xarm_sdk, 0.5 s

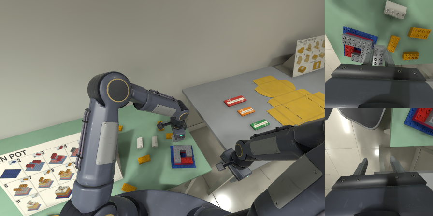R 290 -263 90, 0 0 -100, 86 50 0, 66. L 450 -23 85, 0 0 -100, 95 32 0, 30. Base. Camera 51 7 758, 67 7 -74, 10 -99 0
right.set_servo_cartesian([290.2, -263.4, 90.5, 179.9, -0.1, 120.2])
right.set_gripper_position(513)
left.set_servo_cartesian([449.6, -23.4, 85.4, 179.9, 0.0, 108.9])
left.set_gripper_position(235)
base.move(0.0, 0.0, 0.0)

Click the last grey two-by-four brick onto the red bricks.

right.set_servo_cartesian([290.0, -263.7, 90.4, 179.9, -0.1, 120.2])
left.set_servo_cartesian([352.6, -74.2, 79.1, 180.2, -0.1, 97.3])
left.set_gripper_position(0)
